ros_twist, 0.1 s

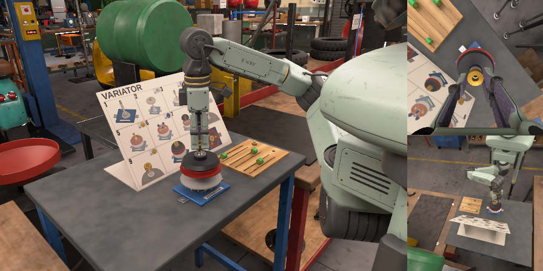R 620 67 158, 0 0 -100, -83 56 0, 32. Camera 11 487 500, 74 -53 -41, -59 -81 -3

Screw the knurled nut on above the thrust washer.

twist: {linear: {x: 0.000, y: 0.002, z: -0.038}, angular: {x: 0.00, y: 0.00, z: 0.00}}
gripper: {position: 0.021}
